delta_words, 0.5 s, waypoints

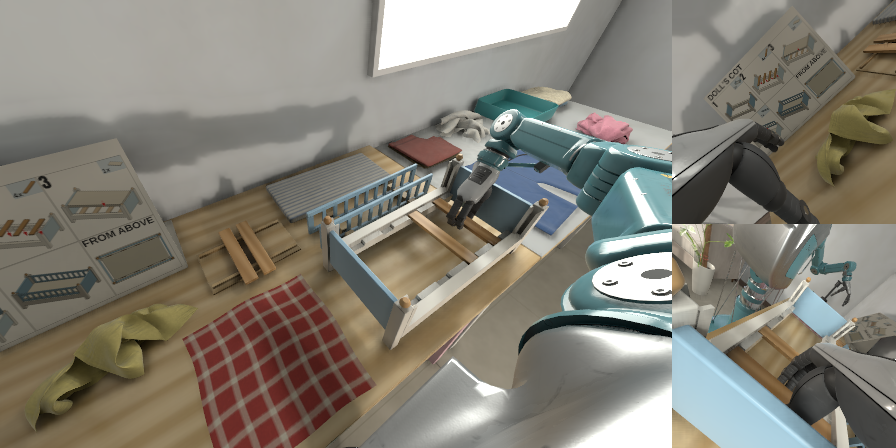R 320 467 468, 4 100 -7, -82 0 -57, 29, tips 15 25 124, 21 69 125, 4 69 125. L -473 382 47, 0 100 0, 58 0 -81, 96, tips 15 12 123, 21 -106 124, 4 -106 125. Base. Head -35 46. Camera 1303, 0 72 70, 100 0 0

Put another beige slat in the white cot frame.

R up 2 open 10t500494500i500504501m500505500 L right 0 E500500
